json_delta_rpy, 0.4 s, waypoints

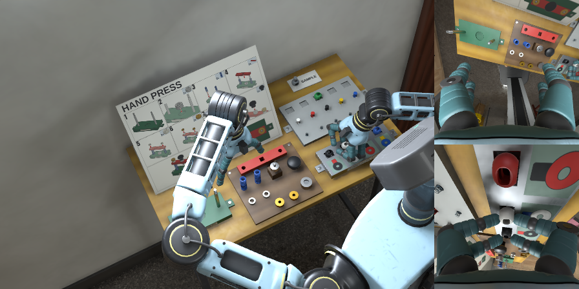R 405 -198 11, 23 33 -92, -96 24 -16, 15, tips 19 -16 109, 19 16 108, -19 13 108, -19 -14 108. L 465 120 244, 0 0 -100, 0 -100 0, 112, tips 19 66 131, 19 -66 131, -19 -66 131, -19 66 131. Base. Camera -139 514 1458, 47 -27 -84, -64 -77 -11

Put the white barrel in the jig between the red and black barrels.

{"right": {"position": {"x": 1.4, "y": -0.2, "z": -2.0}, "rotation": {"roll": 1.7, "pitch": 6.9, "yaw": 0.1}, "grip": 0.00, "thumb": {"thumb_x": 0.0, "thumb_y": 1.2, "thumb_z": -0.4}, "index": {"index_x": 0.0, "index_y": -2.5, "index_z": -1.1}, "middle": {"middle_x": 0.0, "middle_y": 0.7, "middle_z": 0.2}, "ring": {"ring_x": 0.0, "ring_y": -0.7, "ring_z": 0.2}}, "left": {"position": {"x": 0.6, "y": -0.1, "z": -0.3}}, "base": {"forward": -0.1, "left": 0.0, "turn_left": 0.0}}
